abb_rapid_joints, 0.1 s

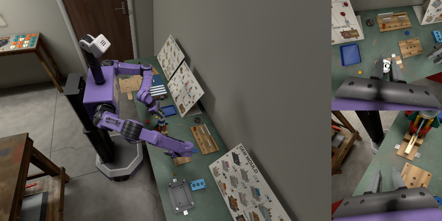R joints 138 41 0 84 13 -96 60, 433 -393 125, -39 40 -83, 72 70 0, 31. L joints 85 -4 100 100 -88 -120 -58, 430 -161 216, 56 -15 -81, -27 -96 0, 20. Torso joints 729. Base. Camera 296 -880 1171, 13 61 -78, 99 -16 4
T_ROB_R: MoveAbsJ [137.5,40.6,-0.3,84.4,13.5,-95.6,60.3], vmax, fine, tool0;
T_ROB_R: g_MoveTo 30.5;
T_ROB_L: MoveAbsJ [85.3,-3.6,99.7,99.9,-88.2,-120.0,-57.7], vmax, fine, tool0;
T_ROB_L: g_MoveTo 20.4;
Set_torso [729.1];
Set_base [0.0,0.0,0.0];

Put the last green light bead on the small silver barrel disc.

T_ROB_R: MoveAbsJ [137.3,40.7,-0.2,84.4,13.4,-95.5,60.2], vmax, fine, tool0;
T_ROB_L: MoveAbsJ [83.1,-3.2,97.9,100.4,-91.6,-118.2,-58.0], vmax, fine, tool0;
T_ROB_L: g_MoveTo 0.0;
